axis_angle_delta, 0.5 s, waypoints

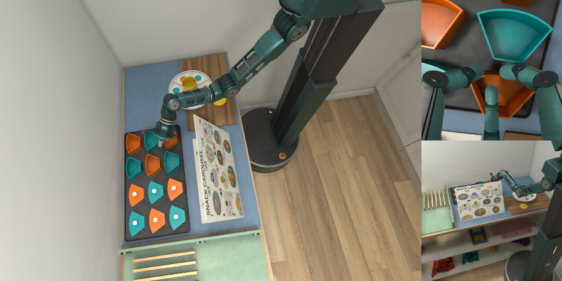R 676 203 70, 34 1 -94, -32 -94 -12, 25, tips 0 -21 152, 18 10 152, -18 10 152. Base. Camera 434 668 1117, 1 -37 -93, -99 14 -6

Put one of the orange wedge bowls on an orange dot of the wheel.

position: 0.0 -0.2 -0.8; rotation: 0.55 -0.39 -0.74 0.4; gripper: 2.6; thumb: 0.0 0.1 -0.1; index: 0.1 0.0 0.0; middle: 0.0 0.0 0.0
base: 0.0 0.0 0.0
